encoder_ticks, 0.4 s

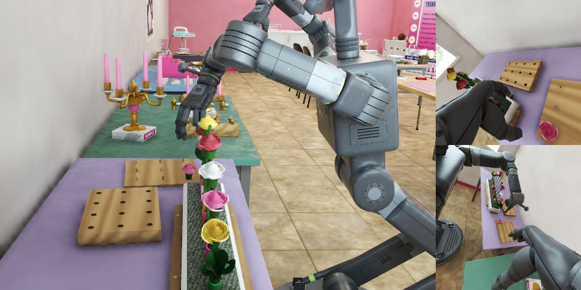R joints 38 111 15 109 146 -89 -27, 291 -330 396, 0 0 -100, 50 86 0, 96, tips 15 -12 123, 21 106 124, 4 106 125, -13 107 122, -28 104 102. L joints 123 11 -106 98 89 -109 144, 492 71 174, 2 3 -100, -43 -90 -4, 75, tips 15 -2 125, 24 -92 125, 7 -91 126, -10 -40 66, -21 -39 59. Torso joints 176. Base. Camera 385 1259 501, 2 -96 -29, -100 -3 3
2475,3313,2220,3288,3710,1034,1738,96,15,-12,123,21,106,124,4,106,125,-13,107,122,-28,104,102,3448,2176,840,3159,3057,812,3689,75,15,-2,125,24,-92,125,7,-91,126,-10,-40,66,-21,-39,59,176,0,0,2048

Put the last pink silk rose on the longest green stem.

2475,3313,2220,3289,3711,1035,1739,96,15,-12,123,21,106,124,4,106,125,-13,107,122,-28,104,102,3332,2036,808,2986,3053,810,3786,75,15,-2,125,24,-91,126,6,-91,126,-10,-40,66,-21,-39,60,176,0,0,2048
